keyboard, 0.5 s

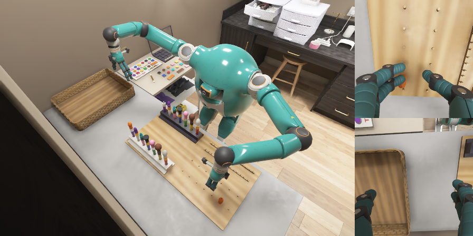R -348 689 942, 0 100 0, 74 0 -67, 126, tips 0 -75 146, 12 74 147, -12 74 147. L 154 850 337, 0 100 1, 67 0 74, 29, tips 0 23 146, 12 -22 147, -12 -22 147. Base. Camera 955, -2 76 64, 100 2 0

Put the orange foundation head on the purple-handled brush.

L> d27 f23 s55
